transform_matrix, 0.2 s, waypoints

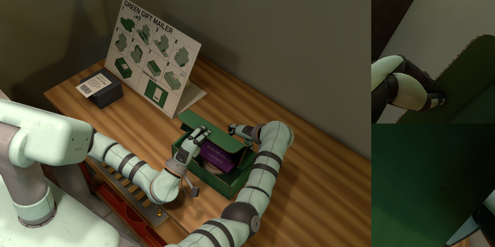R 649 -116 884, 19 15 -97, 11 98 17, 79, tips 12 -7 104, 17 85 106, 3 85 105. L 510 -69 1038, 99 -7 -9, -9 0 -100, 0, tips 12 -35 104, 17 -44 106, 4 -45 105. Base. Camera -62 -415 1865, 52 38 -76, 58 -81 -1
right matrix: -0.975 0.111 0.192 0.649 0.141 0.979 0.150 -0.116 -0.171 0.173 -0.970 0.884; gripper: 0.079; thumb: 0.012 -0.007 0.104; index: 0.017 0.085 0.106; middle: 0.003 0.085 0.105
left matrix: -0.068 -0.085 0.994 0.510 -0.998 0.003 -0.068 -0.069 0.003 -0.996 -0.085 1.038; gripper: 0.000; thumb: 0.012 -0.035 0.104; index: 0.017 -0.044 0.106; middle: 0.004 -0.045 0.105
base: 0.000 0.000 0.000

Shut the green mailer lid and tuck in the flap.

right matrix: -0.974 0.121 0.194 0.650 0.151 0.977 0.150 -0.117 -0.171 0.176 -0.970 0.884; gripper: 0.078; thumb: 0.014 -0.007 0.104; index: 0.018 0.086 0.105
left matrix: -0.068 -0.078 0.995 0.508 -0.998 0.007 -0.067 -0.069 -0.002 -0.997 -0.078 1.020; gripper: 0.001; thumb: 0.017 -0.064 0.088; index: 0.016 -0.021 0.094; middle: 0.004 -0.037 0.101
